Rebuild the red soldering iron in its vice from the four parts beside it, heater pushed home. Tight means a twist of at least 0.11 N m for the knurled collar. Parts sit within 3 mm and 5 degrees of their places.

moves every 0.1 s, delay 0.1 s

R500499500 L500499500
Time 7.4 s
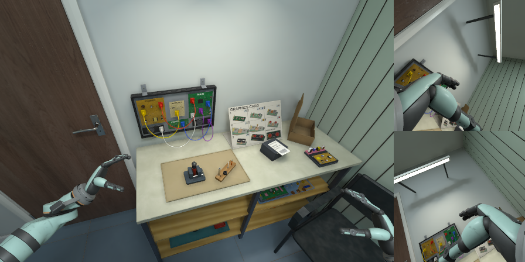C539 R592608301410498544541458581080t513490603i518589604m503590605e609604195 L442606331599490501505538408081t513510603i518411604m503411605e382605241

Rm500499500
Ri498500500m500484499
Ri496500500m500463488
Ri496500500m501453468
Ri497500500m502465463
hold
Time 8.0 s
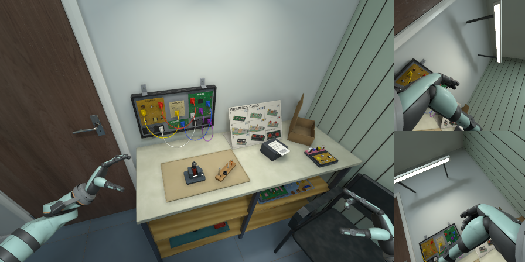C539 R592608301410498544541458581065t513490603i514589604m504545584e609604195 L442606331599490501505538408081t513510603i518411604m503411605e382605242

Rm501496488
Rm500498494
Rm500500496 Lt500499500
R500495499t500506501i500495501m500500497 L500495499t500494501i500506501m500506500
R500489499t500511501i500489501 L500489499t500489501i500511501m500512500
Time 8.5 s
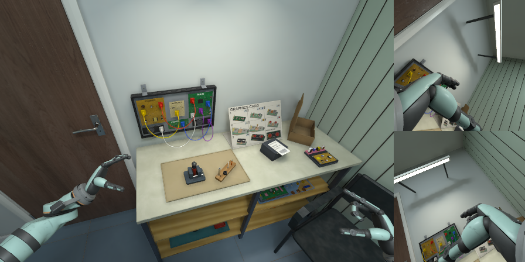C539 R592608301410498544541458581060t513489603i513589604m505536564e609604195 L442606331599490501505538408081t513510603i518411604m503411605e382605242

R499490500t500512501i500487501 L500490500t500485501i500513501m500512500
R499495500t500512500i500487500 L500495500t500487500i500511500m500512500
Rt500512500i500487500 Lt500489500i500511500m500512500
Rt500512500i500488500 Lt500488500i500510500m500512500
Rt500512500i500488500 Lt500487500i500511500m500512500
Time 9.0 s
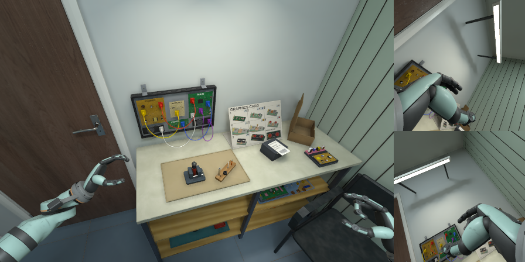C539 R592605301410498544541458581035t513506605i513570605m505537562e610602195 L442603331599490501505538408052t513492605i518428606m503428605e381604241

Rt500510500i500488500 Lt500489500i500512500m500512500
R500498500t500509500i500490500 Lt500490500i500513500m500512500
R501497500t500509500i500495500 L499498500t500490500i500512500m500512500
Rt500503499i500495499 Lt500496500i500507500m500506500
Rt501516495i502482494m500500498 Lt500496500i500504500m500505500
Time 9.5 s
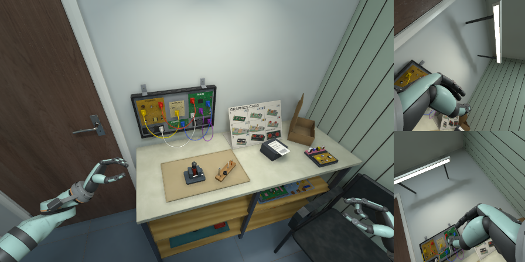C539 R592605301410498544541458581010t513522605i513554605m505536562e610602195 L442603331599490501505538408014t513475605i518448606m503448606e380604241

Rt500501500i500499500m500501500 L500498499t500497499i500504499m500502499
Rt501511497i502491497m500500499 Lt501488496i500509497m500505498
Rt499496502i498509503m500500501 Lt500497499i500502499m500501499
R501500503500501500500i499507502 L500499500t500500501i500498501m500499501
R505502512499505501500
